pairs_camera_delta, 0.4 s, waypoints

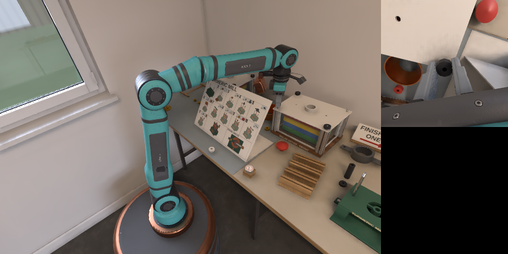R 416 -113 989, 15 78 60, -42 60 -68, 24. Base. Camera 754, -15 -78 -60

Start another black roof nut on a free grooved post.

position x=+1 y=+6 z=+5 grip=-6 | base forward=+0 left=+0 turn_left=+0.0
